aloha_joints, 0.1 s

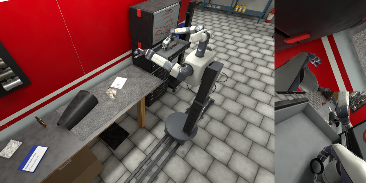R joints -62 133 44 71 -25 62 87, 615 -307 285, 14 -1 -99, 4 100 0, 42, tips 14 18 125, 24 77 125, 6 74 125, -10 41 63, -21 39 57. L joints 102 6 -127 67 -147 52 -146, 799 86 291, 62 66 -43, -73 69 0, 75, tips 15 -2 124, 24 -92 125, 6 -91 125, -10 -40 67, -21 -39 60. Torso joints 790. Base. Camera -348 1173 1250, 51 -48 -71, -72 -70 -4
[1.781, 0.110, -2.212, 1.162, -2.561, 0.910, -2.552, 0.78, 0.015, -0.002, 0.124, 0.024, -0.092, 0.125, 0.006, -0.091, 0.125, -0.010, -0.040, 0.067, -0.021, -0.039, 0.060, -1.088, 2.325, 0.772, 1.245, -0.434, 1.074, 1.522, 0.44, 0.014, 0.018, 0.125, 0.024, 0.077, 0.125, 0.006, 0.074, 0.125, -0.010, 0.041, 0.063, -0.021, 0.039, 0.057, 0.790, 0.000, 0.000, 0.000]

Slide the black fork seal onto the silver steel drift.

[1.781, 0.110, -2.212, 1.163, -2.562, 0.911, -2.551, 0.77, 0.015, -0.002, 0.124, 0.024, -0.092, 0.125, 0.006, -0.092, 0.125, -0.010, -0.040, 0.067, -0.021, -0.039, 0.060, -1.023, 2.336, 0.764, 1.234, -0.426, 1.127, 1.556, 0.42, 0.015, 0.020, 0.124, 0.024, 0.076, 0.125, 0.006, 0.073, 0.125, -0.010, 0.041, 0.064, -0.021, 0.039, 0.058, 0.790, 0.000, 0.000, 0.000]
